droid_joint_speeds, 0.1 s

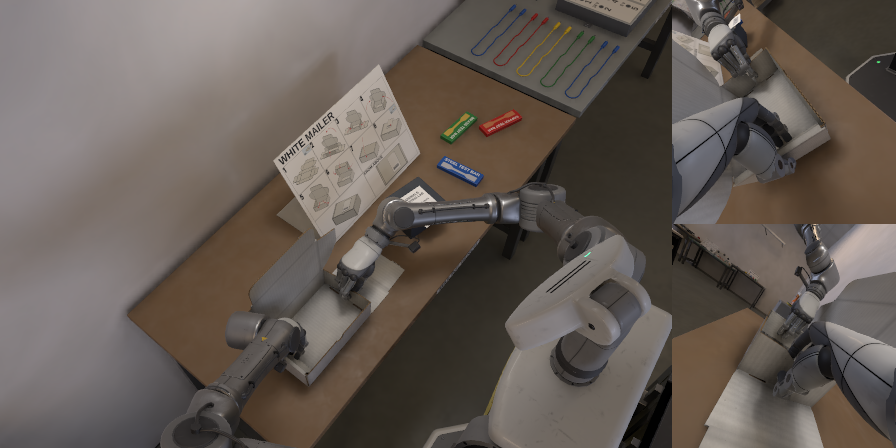R joints 25 45 -36 105 99 -50 -54, 553 -112 33, 5 45 -89, 13 88 45, 0, tips 19 44 122, 21 60 125, 7 48 68, -11 47 60. L joints 83 47 -104 106 95 -37 -25, 572 109 45, 1 25 -97, 7 97 25, 26, tips 15 -31 133, 25 -73 135, 7 -73 134, -11 -44 68. Torso joints 754. Base. Camera 96 428 1376, 37 -43 -82, -81 -58 -7

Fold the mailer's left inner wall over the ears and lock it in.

[0.00, 0.00, 0.00, 0.00, 0.00, 0.00, 0.00, 1.00, 0.000, 0.000, 0.000, 0.000, 0.000, 0.000, 0.000, 0.000, 0.000, 0.000, 0.000, 0.000, 0.05, -0.05, -0.07, 0.02, -0.16, -0.04, 0.19, 0.92, 0.001, -0.014, -0.002, 0.001, 0.009, -0.003, 0.000, 0.000, 0.000, 0.000, 0.000, 0.000, 0.000, 0.000, 0.000, 0.00]
